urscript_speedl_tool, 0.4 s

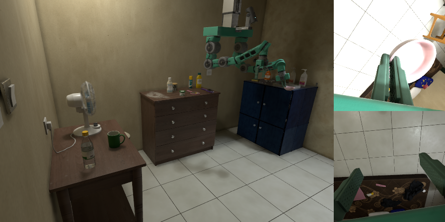R 794 255 1658, 0 100 0, 80 0 60, 104. L 1158 405 1871, 26 94 -19, 75 -33 -57, 4. Base. Camera 1381, 0 32 95, 100 0 0

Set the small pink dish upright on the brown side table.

speedl(in_tool([0.000, 0.000, 0.000, 0.00, 0.00, 0.00]), a=5) # right
rq_move(0) # right
speedl(in_tool([0.000, 0.000, 0.000, 0.00, 0.00, 0.00]), a=5) # left
rq_move(255) # left
set_base([0.217, -0.125, -0.470])
